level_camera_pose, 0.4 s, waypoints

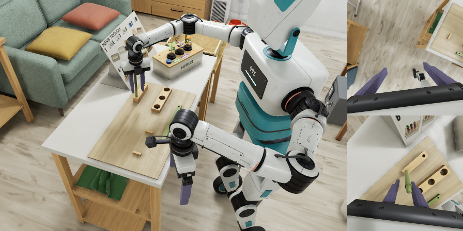R -145 954 1152, 0 100 0, 94 0 35, 40. L 47 786 506, 0 100 0, -22 0 98, 128. Base. Camera 1874, 3 70 71, 100 -4 0
R464739538500600500594500535040 L512697376500600500478500598128 B500500500

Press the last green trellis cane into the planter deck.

R462739543500600500594500535040
